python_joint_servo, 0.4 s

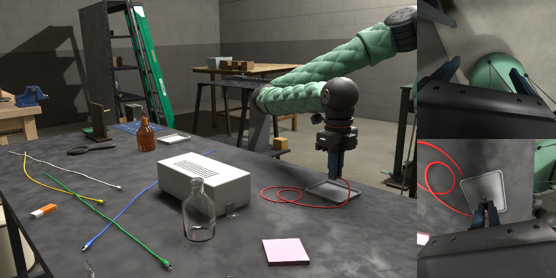R joints 59 32 -73 118 -113 101 -19, 611 -19 908, 0 0 -100, -99 -15 0, 9. L joints -33 4 -11 121 1 -80 1, 326 157 536, 12 -8 -99, -18 -98 6, 110. Torso joints 720. Camera 1275 618 1255, -41 -87 -27, -90 44 -4
right.servo_j([1.038, 0.555, -1.278, 2.058, -1.976, 1.769, -0.329])
right.gripper.move(0.009)
left.servo_j([-0.568, 0.073, -0.189, 2.113, 0.018, -1.404, 0.014])
left.gripper.move(0.110)
torso.move(0.720)

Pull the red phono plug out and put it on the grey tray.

right.servo_j([1.032, 0.552, -1.284, 2.050, -1.986, 1.761, -0.331])
right.gripper.move(0.000)
